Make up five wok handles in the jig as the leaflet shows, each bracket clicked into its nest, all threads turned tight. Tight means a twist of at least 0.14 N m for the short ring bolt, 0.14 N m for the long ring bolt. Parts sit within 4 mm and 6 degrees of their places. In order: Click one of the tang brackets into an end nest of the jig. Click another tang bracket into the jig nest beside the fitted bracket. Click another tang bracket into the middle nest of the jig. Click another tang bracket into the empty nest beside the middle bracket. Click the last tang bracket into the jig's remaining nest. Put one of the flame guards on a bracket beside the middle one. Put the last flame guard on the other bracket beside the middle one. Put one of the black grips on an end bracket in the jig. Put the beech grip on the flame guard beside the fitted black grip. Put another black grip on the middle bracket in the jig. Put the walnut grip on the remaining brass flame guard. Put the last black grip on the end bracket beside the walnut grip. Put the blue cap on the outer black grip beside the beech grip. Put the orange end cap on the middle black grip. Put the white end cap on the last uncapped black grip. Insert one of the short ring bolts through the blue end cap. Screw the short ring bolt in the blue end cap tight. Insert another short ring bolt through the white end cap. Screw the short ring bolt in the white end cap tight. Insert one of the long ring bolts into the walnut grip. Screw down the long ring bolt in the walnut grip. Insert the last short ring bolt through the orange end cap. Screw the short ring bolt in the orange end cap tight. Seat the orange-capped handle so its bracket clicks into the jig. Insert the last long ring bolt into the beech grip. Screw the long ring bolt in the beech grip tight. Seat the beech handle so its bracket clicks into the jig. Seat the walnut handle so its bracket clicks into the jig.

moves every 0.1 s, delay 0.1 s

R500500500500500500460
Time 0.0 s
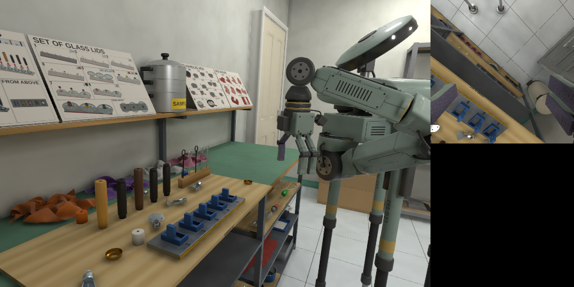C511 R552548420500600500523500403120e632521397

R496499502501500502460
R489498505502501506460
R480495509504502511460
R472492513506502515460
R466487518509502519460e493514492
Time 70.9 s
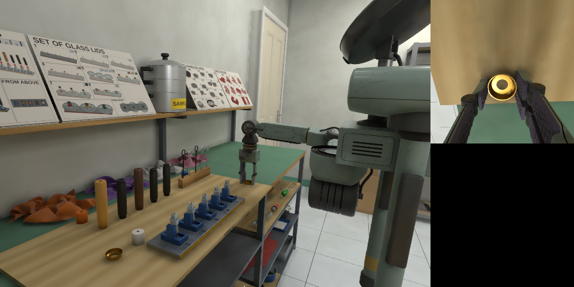C511 R540599539500600500415500552039e615543490

hold
R499492498
R497477494500501500500
R491470482500502500500
R483472465500504500500
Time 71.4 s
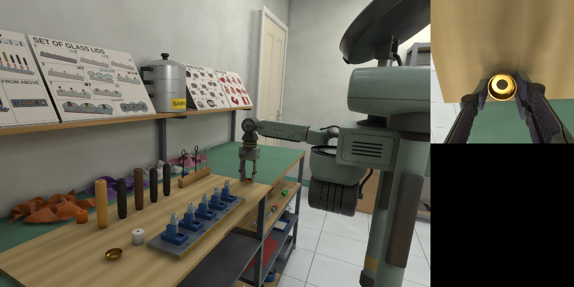C511 R539594538500600500415500553038e615541489

R477477453500505500500
R475478448499505500500
R475478447499505500500
R475479448499505500500
R475479448499505500500
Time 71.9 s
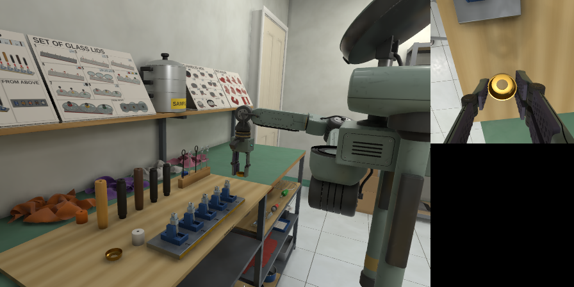C511 R527581514500600501420499560038e613531487

R475480448499505500500
R474483448499505500500e477492505
R473485446499506500500e473494507
R474491447499506500500e469498508
R475497448499505500500e467501509
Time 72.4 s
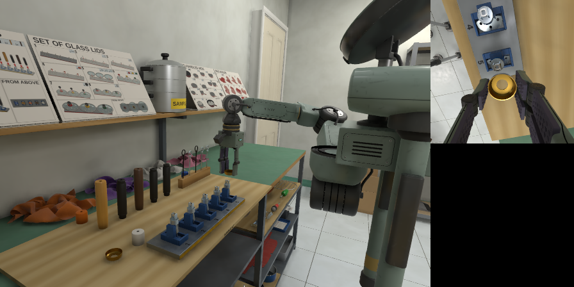C511 R513571485500600501426499568038e602523488

R479503458499504500500e472500506
R485507470499503501500e480497502
R492508484
R496506493
R499504499
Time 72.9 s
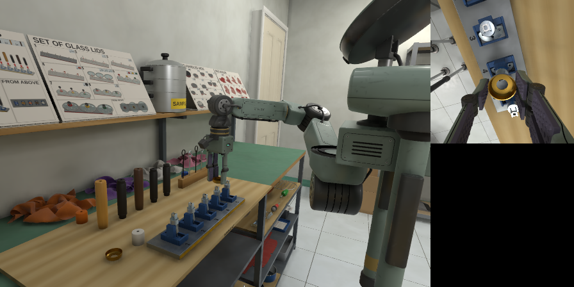C511 R503572466500600500431500572038e590522491

R500502500
R500501500
hold
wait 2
R500503501
R500505501
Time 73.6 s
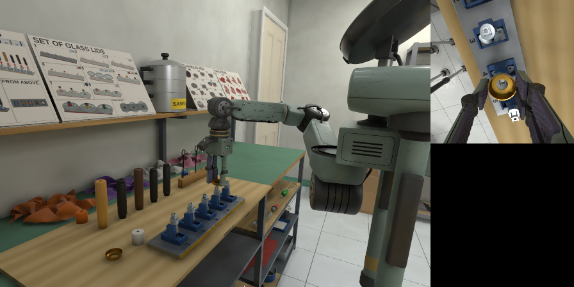C511 R503573465500600500431500572038e589522491

R500505501
R500504500
R500504500
R500503500
R500502500
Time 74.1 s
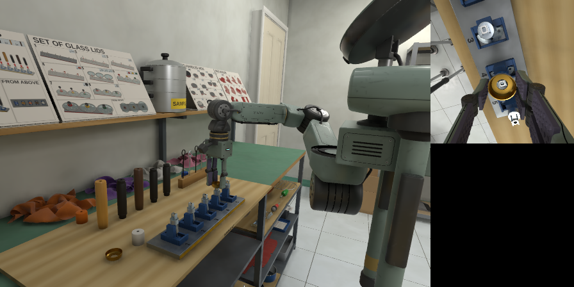C511 R503576466500600500431500572038e589523491

hold
hold
R500505500
R500509500
R500508500
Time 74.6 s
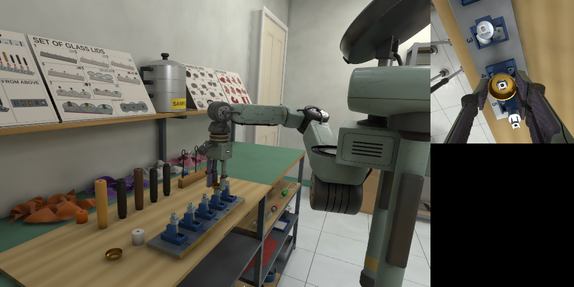C511 R503578465499600500431500572038e589524492

R500505500
R500503500
hold
hold
R500501500500500499521
hold
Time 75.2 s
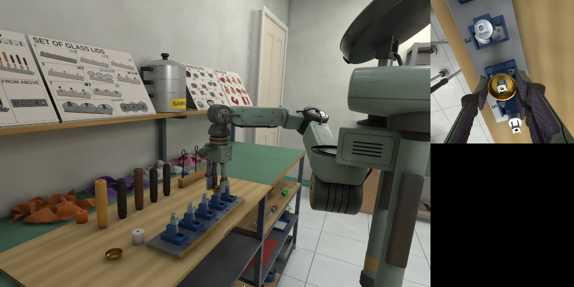C511 R503579466500600500431500572038e589525492

hold
hold
R500500500
hold
R499492499
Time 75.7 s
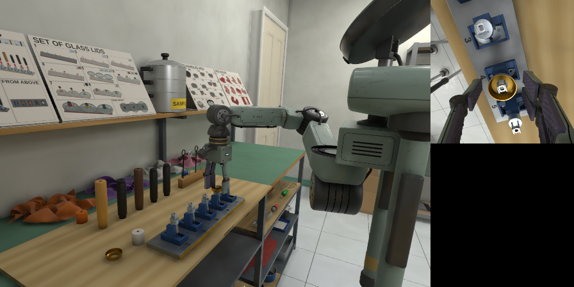C511 R503580466500600500431500572060e589525492

R496478497e493502502
R484476490e477504504
R466487479e457497501
R453497471
R449500468e439498494
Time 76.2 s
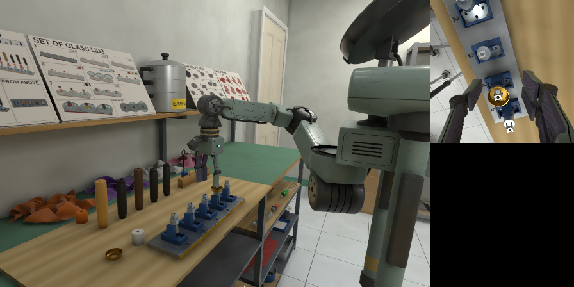C511 R493572459501600500431501572059e579525493

R449501467e438509494
R450503465e440507488
R453506462
R457508459
R460510457
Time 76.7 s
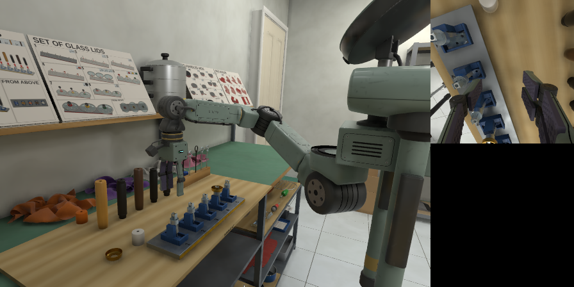C511 R466574440501600500431501572059e546525487

R464513455
R468515453
R471517450
R473518450
R474518452
